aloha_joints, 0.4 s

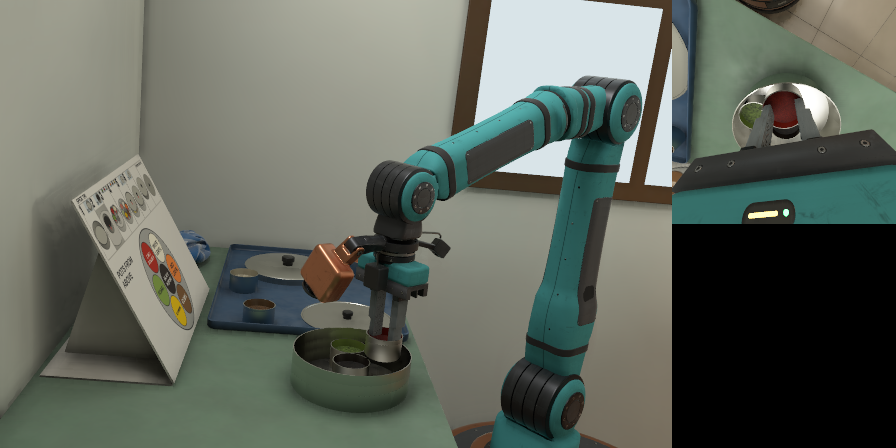R joints -43 -8 116 0 72 0, 429 342 80, 0 0 -100, -68 74 0, 31. Camera 515 1438 511, 1 -97 -24, -99 -3 10
[-0.748, -0.133, 2.025, 0.004, 1.248, 0.002, 0.28]

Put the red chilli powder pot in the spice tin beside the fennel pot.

[-0.748, -0.120, 2.072, 0.004, 1.188, 0.002, 0.31]
